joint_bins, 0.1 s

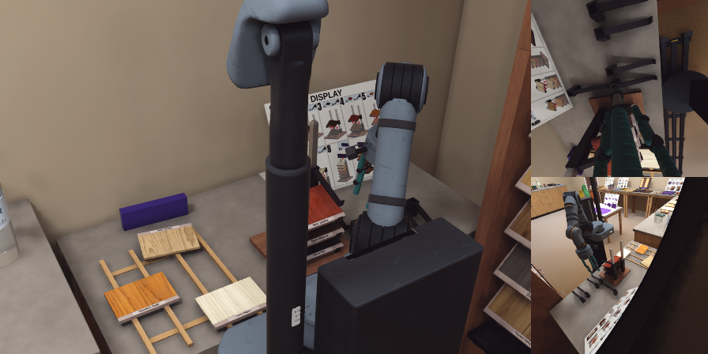R joints 73 -29 24 106 3 48 -8, 427 -391 159, 24 1 -97, -84 -49 -22, 50. Torso joints 704. Base. Camera -567 495 1037, 73 -43 -53, -51 -86 0

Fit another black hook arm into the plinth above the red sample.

132 129 140 127 137 118 119 100 128 128 128 128
